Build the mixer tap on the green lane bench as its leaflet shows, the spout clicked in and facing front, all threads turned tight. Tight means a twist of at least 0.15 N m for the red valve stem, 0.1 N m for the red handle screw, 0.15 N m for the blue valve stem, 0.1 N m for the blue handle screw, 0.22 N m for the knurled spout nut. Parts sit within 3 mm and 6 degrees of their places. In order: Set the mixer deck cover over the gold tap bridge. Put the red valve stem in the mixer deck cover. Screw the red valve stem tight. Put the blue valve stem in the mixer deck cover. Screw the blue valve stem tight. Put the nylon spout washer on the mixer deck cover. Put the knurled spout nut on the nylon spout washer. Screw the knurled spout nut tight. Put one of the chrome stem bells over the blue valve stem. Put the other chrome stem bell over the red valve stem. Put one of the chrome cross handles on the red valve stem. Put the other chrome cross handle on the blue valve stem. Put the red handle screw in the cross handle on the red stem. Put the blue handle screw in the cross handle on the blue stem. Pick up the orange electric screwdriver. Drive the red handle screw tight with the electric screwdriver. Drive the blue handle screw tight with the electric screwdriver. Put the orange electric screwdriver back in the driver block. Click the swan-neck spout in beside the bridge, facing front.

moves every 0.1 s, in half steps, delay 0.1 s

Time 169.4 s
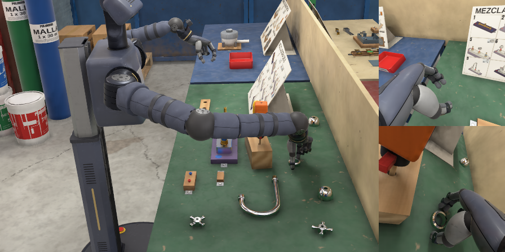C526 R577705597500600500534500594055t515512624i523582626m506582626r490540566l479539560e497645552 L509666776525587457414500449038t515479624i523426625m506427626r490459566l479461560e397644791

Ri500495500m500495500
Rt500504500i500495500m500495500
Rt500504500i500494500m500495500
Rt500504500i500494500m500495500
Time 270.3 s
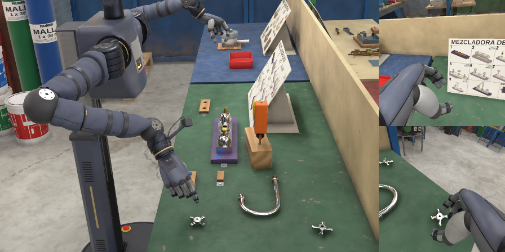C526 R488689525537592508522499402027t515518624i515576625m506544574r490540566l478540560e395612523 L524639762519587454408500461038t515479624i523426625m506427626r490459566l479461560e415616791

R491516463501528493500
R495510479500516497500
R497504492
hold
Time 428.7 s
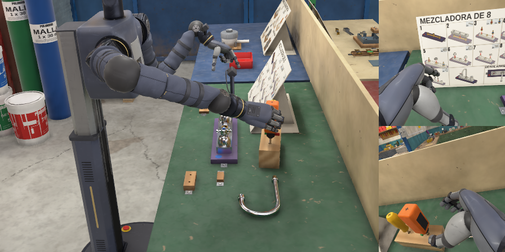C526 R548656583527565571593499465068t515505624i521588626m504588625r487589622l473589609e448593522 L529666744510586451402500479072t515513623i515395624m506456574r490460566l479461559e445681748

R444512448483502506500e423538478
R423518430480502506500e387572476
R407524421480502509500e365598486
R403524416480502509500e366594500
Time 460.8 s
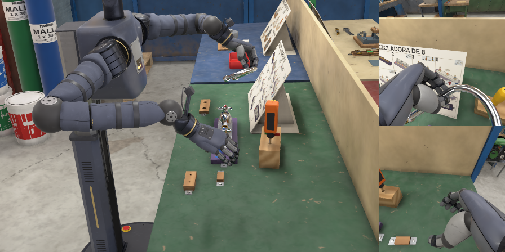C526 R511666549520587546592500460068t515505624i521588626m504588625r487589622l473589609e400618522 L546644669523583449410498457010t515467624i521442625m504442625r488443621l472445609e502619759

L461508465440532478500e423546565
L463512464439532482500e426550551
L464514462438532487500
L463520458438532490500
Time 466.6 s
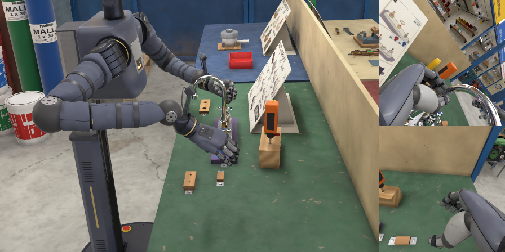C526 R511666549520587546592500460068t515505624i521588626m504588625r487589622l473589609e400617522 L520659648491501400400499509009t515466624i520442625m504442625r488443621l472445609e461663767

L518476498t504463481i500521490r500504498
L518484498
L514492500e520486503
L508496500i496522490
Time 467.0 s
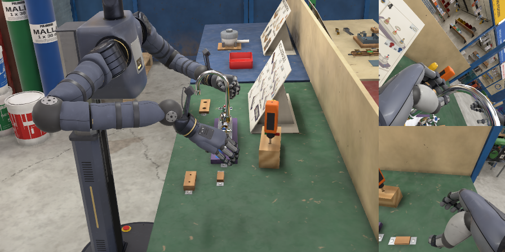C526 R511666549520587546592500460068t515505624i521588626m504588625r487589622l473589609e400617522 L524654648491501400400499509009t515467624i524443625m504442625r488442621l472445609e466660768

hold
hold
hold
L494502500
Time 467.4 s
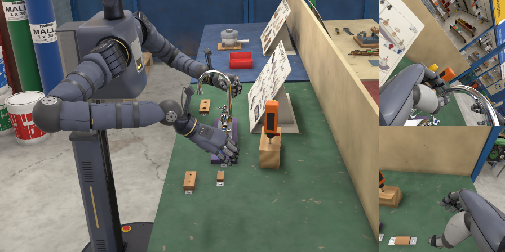C526 R511666549520587546592500460068t515505624i521588626m504588625r487589622l473589609e400618522 L525654648491501400400499509010t514466624i521443625m503442625r487442621l472445609e468659768

L487504502
L479510502
L476516502
L480518500
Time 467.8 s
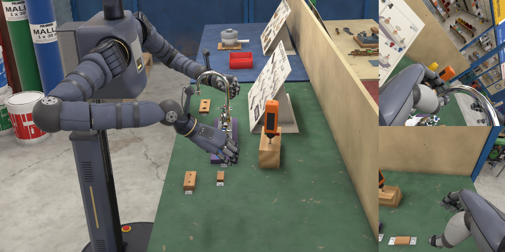C526 R511666549520587546592500460068t515505624i521588626m504588625r487589622l473589609e400618522 L522655648491501400400499509010t514466624i521443625m503442625r487442621l472445609e465660768

L487520502
L496520501
L500516500
L500512500
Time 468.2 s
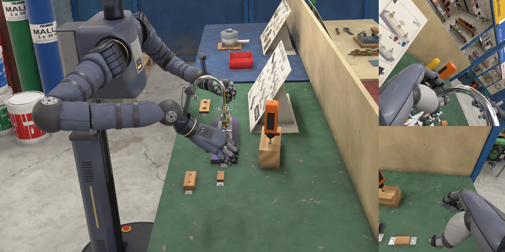C526 R511666549520587546592500460068t515505624i521588626m504588625r487589622l473589609e400618522 L519659649491501400400499509010t514466624i521443625m503442625r487442621l472445609e461663768

Lt506462481i499521490m501513494r501504499
L500502500
hold
Li503519492
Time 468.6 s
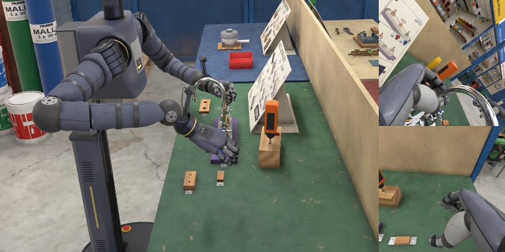C526 R511666549520587546592500460068t515505624i521588626m504588625r487589622l473589609e400618522 L520661648491501400400500509009t513466624i517442625m503442625r488443621l472445609e460664767

hold
hold
L499502501i502520491m502513493
L499506501
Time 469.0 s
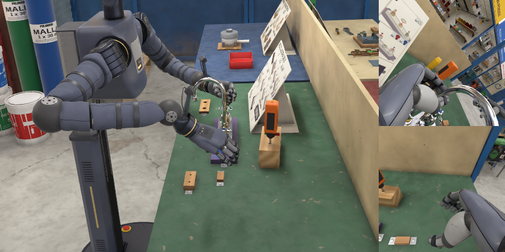C526 R511666549520587546592500460068t515505624i521588626m504588625r487589622l473589609e400618522 L520661648491501400400500509009t514466624i518442625m503442625r488443621l472445609e460664767

Li499521490
Li495522489m500512495
hold
hold
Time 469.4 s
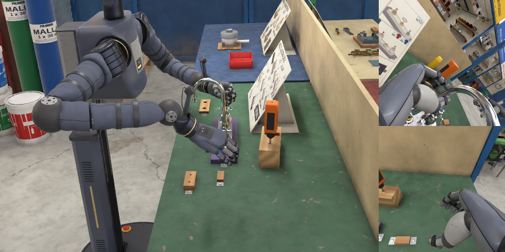C526 R511666549520587546592500460068t515505624i521588626m504588625r487589622l473589609e400618522 L519662649491501400400499509009t516467624i526444625m505442625r488443621l472445609e459665767

L500504500
L499508499t508463481i499520491m500512494
L499514499
L500518500i497521490
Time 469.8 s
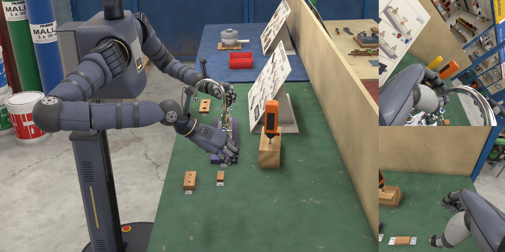C526 R511666549520587546592500460068t515505624i521588626m504588625r487589622l473589609e400618522 L519663648491501400400499509008t514466624i522443625m505442625r488443621l472445609e459665766

L500522500t503481489i494510495m500506498l500502500
L499522499t503489494
L499516499t504492497i498508497m500503500l500502500
L499512499t502519510i501493504m501495503r499499502
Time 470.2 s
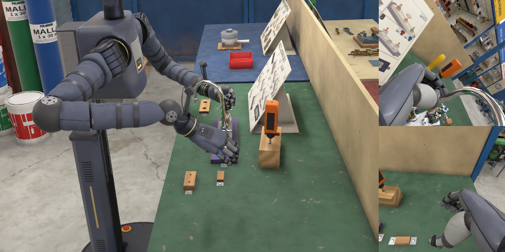C526 R511666549520587546592500460068t515505624i521588626m504588625r487589622l473589609e400617521 L520667649491501400400499509000t513441614i520453621m503450622r488446620l472446610e457667765

L497508497t503517510i501495504r499501502
Lt502516509i501497503
Lt501516507i500498501m500498502r500505500l500501500
Lt500517505
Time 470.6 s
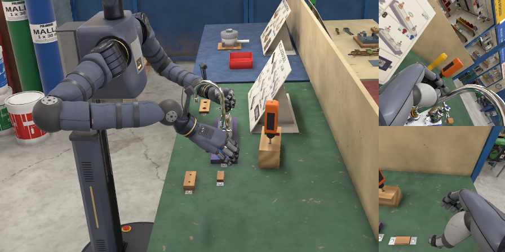C526 R511666549520587546592500460068t515505624i521588626m504588625r487589622l473589609e400617521 L520668649491501400400499508000t514441617i522448625m504448624r487447622l472447610e456668765

Li500499501
hold
L499500499t499516505i501496502
hold
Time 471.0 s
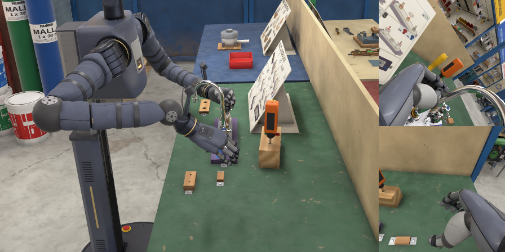C526 R511666549520587546592500460068t515505624i521588626m504588625r487589622l473589609e400618521 L520668649492501400400499508000t514444616i522449626m504450624r487450621l472448610e456668765

Lt499515505i501497501
Lt498514505i501496501
Lt498514504
L499498499i501495501
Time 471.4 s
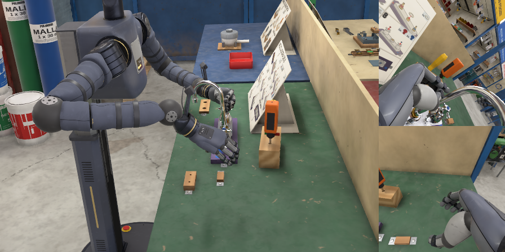C526 R511666549520587546592500460068t515505624i521588626m504588625r487589622l473589609e400618522 L520668649492501400400499508000t514446615i523449626m504451623r487451621l472448610e456668765

L499494501t497514504i502495501
L497490506t497513505i502494501
L500484511499500499500t496521507i502493502m499496503r500499500l500499500
L502484513t496520507i502495501
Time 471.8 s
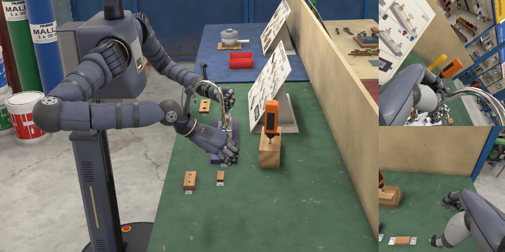C526 R511666549520587546592500460068t515505624i521588626m504588625r487589622l473589609e400618522 L520667650491501400400499509000t514448614i524451625m504452623r487451621l472448610e456667766

L502488513i503495502
L502492510t496523506i504485503m499485503r500489500l500489500
Lt495531505i504474504m499476503r500479500l500482500
L500498500499500499500t498526502i500475502m500479501r500476501l500475500
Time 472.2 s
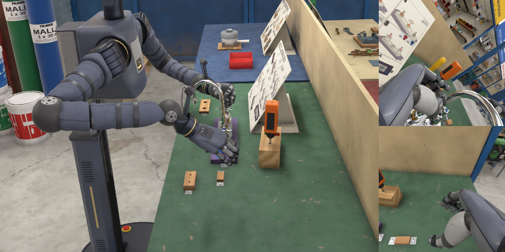C526 R511666549520587546592500460068t515505624i521588626m504588625r487589622l473589609e399618522 L520665652491501400400500509009t511466620i527442628m503444626r487444621l472442610e456665768

Lt501516502i498484500m501486500r500484500
Lt502508502i497492499m501491499r500491500
Lt502501501i498495499
Lt502499501i497499499
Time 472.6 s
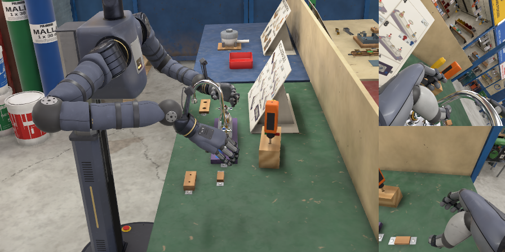C526 R511666549520587546592500460068t515505624i521588626m504588625r487589622l473589609e400618522 L520664652491500400400500509048t511486622i525421628m503425626r487423622l472421610e455665768

Lt502499501i498502498
Li498503498
Lt501499501
hold
Li499500500
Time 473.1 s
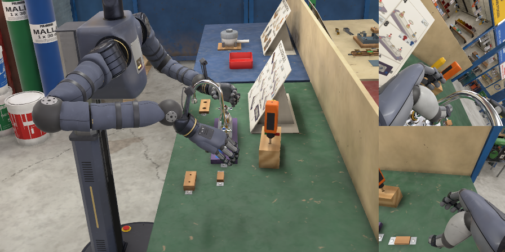C526 R511666549520587546592500460068t515505624i521588626m504588625r487589622l473589609e400618522 L520664652491500400400500509047t514485624i522422626m504423625r487422622l472421610e455665768

Lt501499501
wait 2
L499498496t501500500
L496498490
L491496483
L488494480
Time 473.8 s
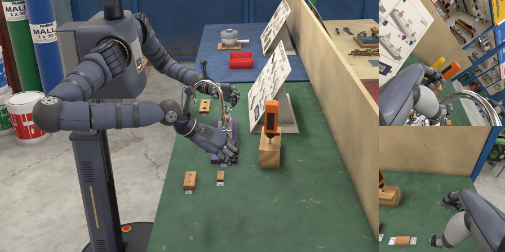C526 R511666549520587546592500460068t515505624i521588626m504588625r487589622l473589609e400618522 L520664651492500400400500508046t515484625i521422626m504423625r487422622l472421610e456666767

L490494482
L493496487
hold
L499500499
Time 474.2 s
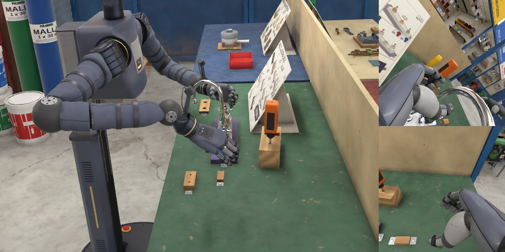C526 R511666549520587546592500460068t515505624i521588626m504588625r487589622l473589609e400618522 L518663648491500400400500509046t515484625i521422626m504423625r487422622l472421610e457667765

Lt500495500i500506500m500505500r500504500l500503500
Li500507500r500505500
Lt500495500i500507500m500505500r500505500l500504500
Lt500495500i500507500m500505500r500505500l500504500
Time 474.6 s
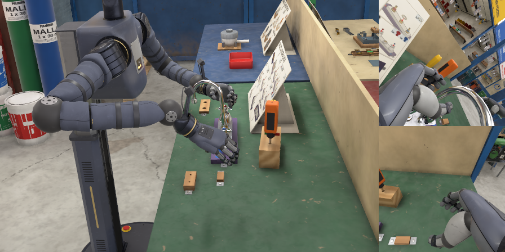C526 R511666549520587546592500460068t515505624i521588626m504588625r487589622l473589609e400618522 L518663647491500400400500509037t515480625i521428626m504427625r487426622l472423610e457667765

Lt500496500i500507500m500505500r500505500
Lt500495500i500508500m500505500r500505500l501504500
Lt500495500i500508500m500506500r500505500l501505500
Lt500495500i500508499m500505500r500505500
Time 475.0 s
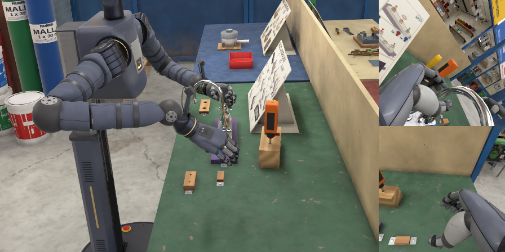C526 R511666549520587546592500460068t515505624i521588626m504588625r487589622l473589609e400618522 L518663647491500400400500509025t515475625i521437626m504433625r487432622l472428610e457667765

Lt500495500i500508499m500506500r500505500l500505500
Lt500495500i500507500m500506500r500505500l500505500
Lt500495500i500505500m500506500r500505500l500505500
Lt500500499i500500499m500506499r500505500l500506500
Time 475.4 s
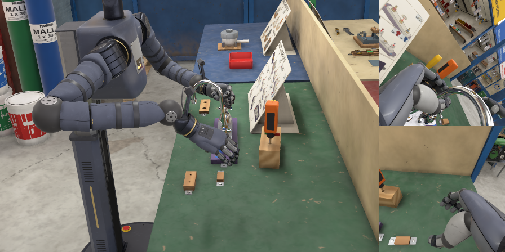C526 R511666549520587546592500460068t515505624i521588626m504588625r487589622l473589609e400618522 L518663647491500400400500509013t515470625i522444627m504441626r487438622l473434610e457667765

Lm500506500r500505500l500506500
Lt501488497i499508498m501502499r500502499l500511500
Lt502472491i498516495m501505497r501504499l500510500
Lt504460482i498523490m501508494r501505498
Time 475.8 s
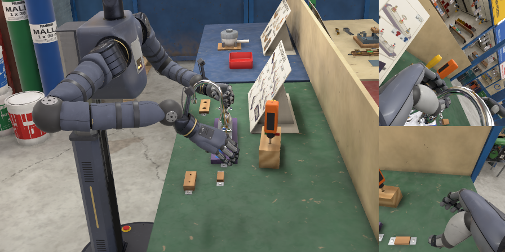C526 R511666549520587546592500460068t515505624i521588626m504588625r487589622l473589609e400618522 L518663647492500400400501508010t515470624i521446626m504443626r487441622l472444610e457667765

Lt505459479i498524488m500510494r501506498l501504499
Lt505460480r500506497l501505498
hold
hold
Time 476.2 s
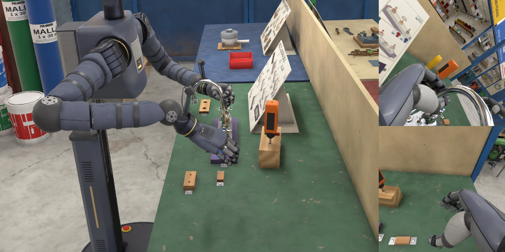C526 R511666549520587546592500460068t515505624i521588626m504588625r487589622l473589609e400617521 L518663648492501400400501508007t515467624i521447626m503444625r487442622l472445610e457667765

Lr501505498l502505498
hold
L499500499499498504500
L500500497499496504500
L500500497499492504500
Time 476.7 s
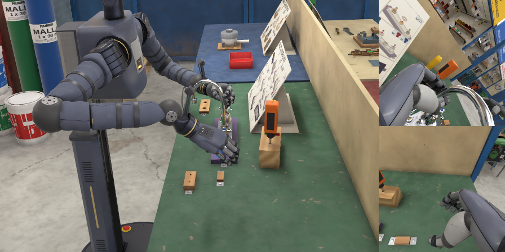C526 R511666549520587546592500460068t515505624i521588626m504588625r487589622l473589609e400618521 L518663648493501400400501507007t515467624i521447626m503444625r487442621l472446610e456668765

L503500497499488501500
L504498496499484501500
L504498496499484501500
L503498497499488501500
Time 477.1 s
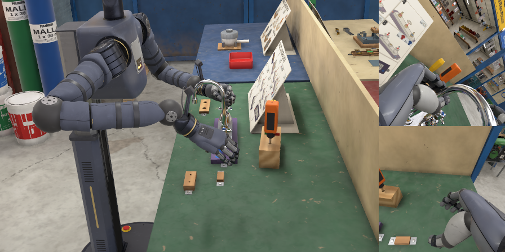C526 R511666549520587546592500460068t515505624i521588626m504588625r487589622l473589609e400618522 L520663647502500400400501498007t516467624i521447626m503444624r488443621l471447609e452672762

L504498499499492501500
Li498525487m501508496l503502499
hold
hold
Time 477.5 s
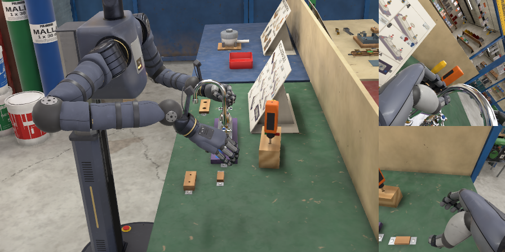C526 R511666549520587546592500460068t515505624i521588626m504588625r487589622l473589609e400618522 L520663647507501400400501493006t516467624i521447626m503445624r488443621l472448609e449674759

Lm501508497r500503499l502501500
hold
L499498499499498501500
L499498496
L498502493500498500500
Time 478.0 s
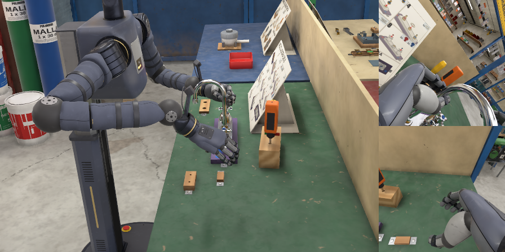C526 R511666549520587546592500460068t515505624i521588626m504588625r487589622l473589609e400618522 L520663647507500400400500493006t516467624i521447626m503445625r487443621l473448609e449675758

L498506493500496500500
L497512494
L499512496
L500514497t503461481i498526487l499502499
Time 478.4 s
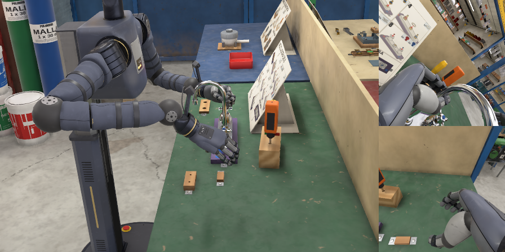C526 R511666549520587546592500460068t515505624i521588626m504588625r487589622l473589609e400617521 L520664646510501400400501490007t516467624i521447626m503445625r487443621l473447609e447676756

L501516499
L501516499
hold
hold
